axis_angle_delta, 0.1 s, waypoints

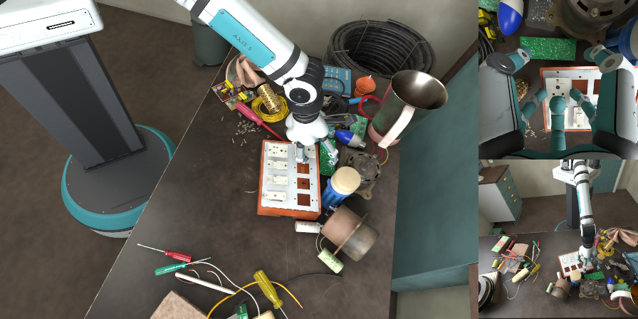R 556 591 88, 13 23 -97, 7 -97 -22, 68, tips 0 -76 147, 70 -23 147, 17 22 148, 12 -17 93, -28 -8 149. Camera 821 240 723, -43 23 -87, 43 90 2

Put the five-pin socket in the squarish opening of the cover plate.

position: -0.2 0.0 -0.7; rotation: 0.64 0.60 -0.48 0.3; gripper: 6.5; thumb: 0.0 0.0 0.0; index: 0.0 0.0 0.0; middle: -0.3 -0.2 -0.1; ring: 0.0 0.0 0.0; little: 0.4 0.2 -0.1
